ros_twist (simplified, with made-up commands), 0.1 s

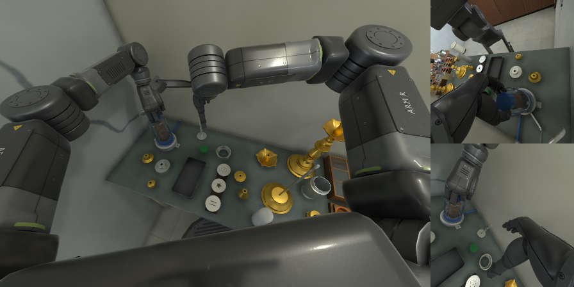R 434 -21 304, 0 0 -100, 100 0 0, 96, tips 15 -12 123, 21 106 124, 4 106 125, -13 107 122, -28 104 102. L 555 184 206, 22 6 -97, 94 26 22, 37, tips 14 -20 124, 24 -72 125, 6 -72 125, -10 -41 63, -21 -40 57. Base. Head -8 55. Camera 66 -11 644, 57 -8 -82, -15 -99 0

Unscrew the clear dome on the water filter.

right_twist: {linear: {x: 0.000, y: 0.000, z: 0.000}, angular: {x: 0.00, y: 0.00, z: 0.00}}
right_gripper: {position: 0.096}
right_thumb: {thumb_x: 0.000, thumb_y: 0.000, thumb_z: 0.000}
right_index: {index_x: 0.000, index_y: 0.000, index_z: 0.000}
right_middle: {middle_x: 0.000, middle_y: 0.000, middle_z: 0.000}
right_ring: {ring_x: 0.000, ring_y: 0.000, ring_z: 0.000}
right_little: {little_x: 0.000, little_y: 0.000, little_z: 0.000}
left_twist: {linear: {x: -0.005, y: 0.003, z: 0.002}, angular: {x: 0.01, y: 0.00, z: 2.21}}
left_gripper: {position: 0.022}
left_thumb: {thumb_x: 0.000, thumb_y: -0.017, thumb_z: 0.008}
left_index: {index_x: 0.001, index_y: 0.016, index_z: -0.002}
left_middle: {middle_x: 0.009, middle_y: 0.012, middle_z: 0.008}
left_ring: {ring_x: 0.000, ring_y: -0.001, ring_z: -0.022}
left_little: {little_x: 0.000, little_y: 0.000, little_z: 0.000}
cmd_vel: {linear: {x: 0.000, y: 0.000}, angular: {z: 0.00}}
head: {pan: 0.00, tilt: 0.00}
